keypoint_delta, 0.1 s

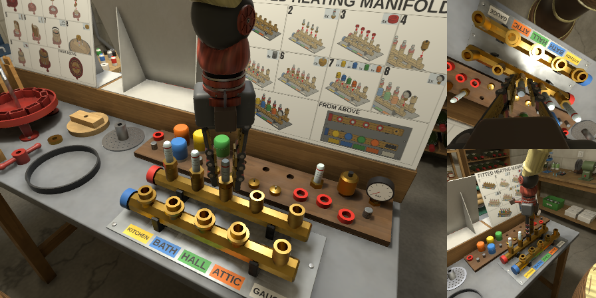R -2 363 399, 0 100 0, -100 0 -4, 27. Base. Camera 1322, -1 60 80, 100 2 0

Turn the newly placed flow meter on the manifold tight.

R500500500509499500490499500
